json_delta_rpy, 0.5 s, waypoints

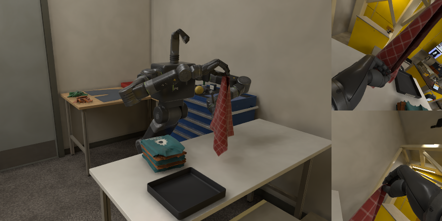R 512 -73 1301, 45 74 -50, 26 43 87, 0, tips 15 42 123, 21 55 125, 4 50 126, -12 47 122, -28 49 109. L 441 -53 1017, 31 -90 -31, -95 -32 0, 0, tips 15 -44 122, 21 -56 125, 4 -54 123, -13 -52 122, -28 -54 109. Base. Camera 1345 -1079 1482, -77 57 -29, 60 80 2

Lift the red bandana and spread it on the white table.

{"right": {"position": {"x": 2.0, "y": -1.9, "z": -0.3}, "rotation": {"roll": -0.8, "pitch": 0.5, "yaw": -2.0}, "thumb": {"thumb_x": 2.0, "thumb_y": 13.4, "thumb_z": -5.1}, "index": {"index_x": -0.6, "index_y": -8.6, "index_z": -3.2}, "middle": {"middle_x": 0.3, "middle_y": -6.3, "middle_z": -3.7}, "ring": {"ring_x": 0.0, "ring_y": 0.8, "ring_z": 0.2}}, "left": {"position": {"x": 3.8, "y": 13.2, "z": 4.0}, "rotation": {"roll": -1.1, "pitch": 0.1, "yaw": -3.3}, "thumb": {"thumb_x": 2.1, "thumb_y": -10.5, "thumb_z": -4.1}, "index": {"index_x": -0.5, "index_y": 9.0, "index_z": -3.2}, "middle": {"middle_x": 0.1, "middle_y": 0.6, "middle_z": 0.2}, "ring": {"ring_x": 0.0, "ring_y": -0.8, "ring_z": 0.0}, "little": {"little_x": 0.1, "little_y": 0.1, "little_z": -0.1}}}
